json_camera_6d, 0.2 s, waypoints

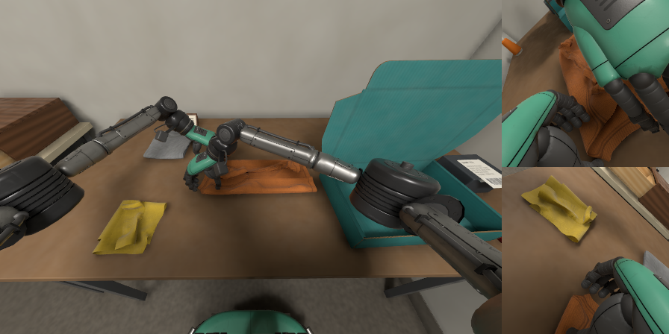R -143 63 532, 3 70 72, -100 2 3, 57, tips 15 11 124, 21 83 125, 4 83 125, -13 83 121, -28 85 109. L -148 -25 621, 2 70 71, -100 1 1, 53, tips 15 -13 124, 21 -81 125, 4 -81 125, -13 -82 122, -28 -84 110. Base. Head 0 35. Camera 452, 0 -70 -71
{"right": {"position": [-0.143, 0.063, 0.532], "rotation": [-0.004, 0.716, -0.698, -1.000, 0.018, 0.025], "gripper": 0.057, "thumb": [0.015, 0.011, 0.124], "index": [0.021, 0.083, 0.125], "middle": [0.004, 0.083, 0.125], "ring": [-0.013, 0.083, 0.121], "little": [-0.028, 0.085, 0.109]}, "left": {"position": [-0.148, -0.025, 0.621], "rotation": [0.002, 0.713, -0.702, -1.000, 0.012, 0.009], "gripper": 0.053, "thumb": [0.015, -0.013, 0.124], "index": [0.021, -0.081, 0.125], "middle": [0.004, -0.081, 0.125], "ring": [-0.013, -0.082, 0.122], "little": [-0.028, -0.084, 0.110]}, "base": [0.000, 0.000, 0.000], "head": [-0.002, 0.619]}

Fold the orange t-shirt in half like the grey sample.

{"right": {"position": [-0.143, 0.064, 0.533], "rotation": [-0.004, 0.716, -0.698, -1.000, 0.018, 0.025], "gripper": 0.057, "thumb": [0.015, 0.010, 0.124], "index": [0.021, 0.083, 0.125], "middle": [0.004, 0.083, 0.125], "ring": [-0.013, 0.084, 0.121], "little": [-0.028, 0.085, 0.109]}, "left": {"position": [-0.148, -0.024, 0.622], "rotation": [0.003, 0.713, -0.702, -1.000, 0.013, 0.008], "gripper": 0.053, "thumb": [0.015, -0.013, 0.124], "index": [0.021, -0.081, 0.125], "middle": [0.004, -0.081, 0.125], "ring": [-0.013, -0.081, 0.122], "little": [-0.028, -0.084, 0.110]}, "base": [0.000, 0.000, 0.000], "head": [-0.002, 0.618]}
